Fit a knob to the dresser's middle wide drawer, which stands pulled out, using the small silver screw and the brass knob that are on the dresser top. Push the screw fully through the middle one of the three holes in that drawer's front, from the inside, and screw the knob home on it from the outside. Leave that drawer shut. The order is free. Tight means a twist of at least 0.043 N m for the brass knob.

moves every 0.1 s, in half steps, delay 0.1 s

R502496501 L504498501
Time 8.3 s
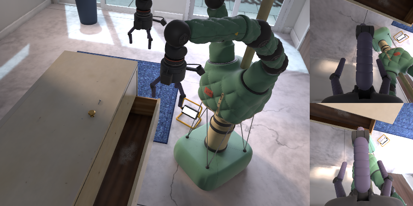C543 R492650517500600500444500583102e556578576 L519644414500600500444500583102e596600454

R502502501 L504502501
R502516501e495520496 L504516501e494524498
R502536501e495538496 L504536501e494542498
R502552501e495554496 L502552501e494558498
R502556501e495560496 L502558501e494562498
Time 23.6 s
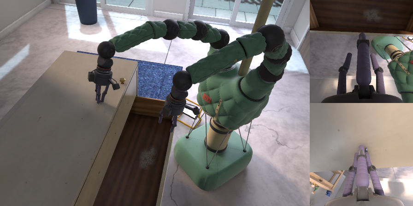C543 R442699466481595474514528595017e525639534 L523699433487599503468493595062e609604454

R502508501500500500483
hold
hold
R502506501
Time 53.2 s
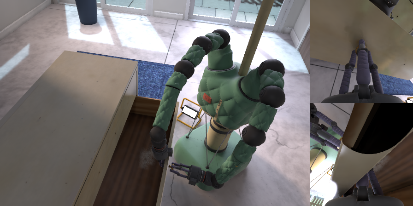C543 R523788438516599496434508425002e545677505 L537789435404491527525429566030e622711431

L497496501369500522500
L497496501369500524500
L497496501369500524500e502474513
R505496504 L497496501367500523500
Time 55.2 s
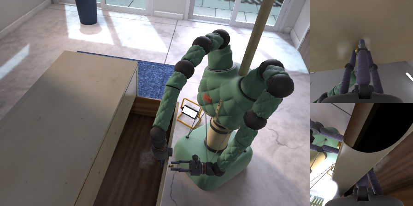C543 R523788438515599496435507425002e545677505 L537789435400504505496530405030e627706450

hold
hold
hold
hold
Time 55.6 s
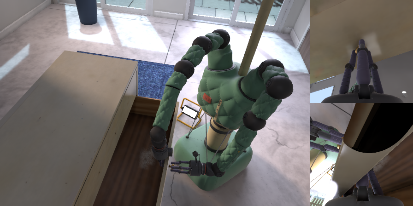C543 R523788438516599496434508425002e545677505 L537789435400502505495515401030e627706450

L504496499500498500510
hold
hold
hold
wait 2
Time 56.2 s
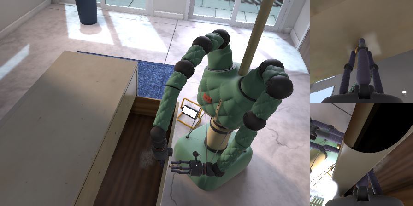C543 R523788438515599497435508425002e545677505 L538789435400502505496515401040e627706450

L499498502506500500500
L499498502547502498500
L499496502592506495500
L499496502628508494500
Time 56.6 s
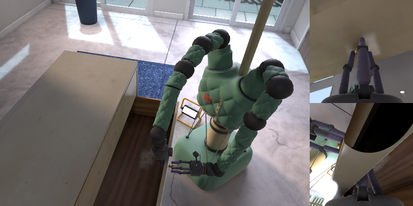C543 R523788438515599497435508425002e545677505 L538789435400502505496527404040e627706448

L499496502643508490500
L501496503648508488500
L499496502649508486500
L499496502650508484500
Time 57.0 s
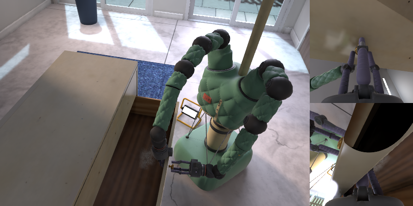C543 R523788438516599497435508425002e545677505 L538789435401501511496587451040e626706441

L499496502650510482500
L500496500651510478500
L501496503650510476500
L501496503650508476500
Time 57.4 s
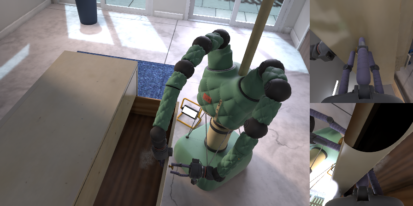C543 R523788438516599497435508425002e545677505 L538789435401500517506595532040e624706435

L501496503649504473500
L500496500649502473500
L499496502649500471500
L499496502649500471500
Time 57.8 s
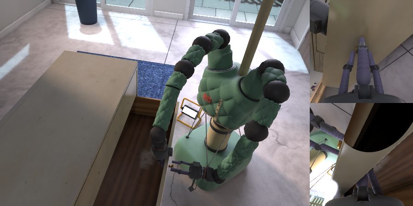C543 R523788438516599497435508425002e545677505 L538789435402499519518538591040e623706431

L499496502649500471500
L501496503647502471500
L502496501647502473500
L500496500647500471500
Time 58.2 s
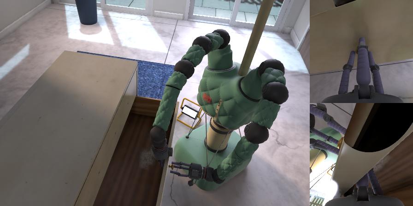C543 R523788438516599497435508425002e545677505 L537789435402500519518466592040e623705429

L499498502649500471500
L499496502649500471500
L501496503649500471500
L501496503649500471500
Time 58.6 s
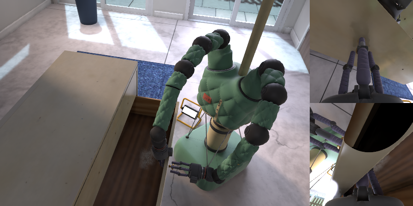C543 R523788438516599497435508425002e545677505 L537789435402500519506404527040e622705426

L502496501649500471500
L499496502649500473500
L501496503649502473500
L499496502649502473500
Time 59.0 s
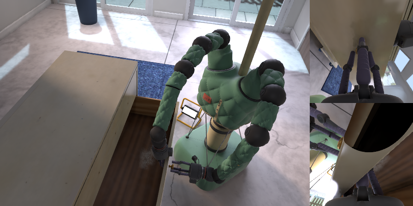C543 R523788438516599497435508425002e545677505 L538789435402500519492411456040e622705425

L500496500641502473481
L501498503603500480500
L502496501558500489500
hold
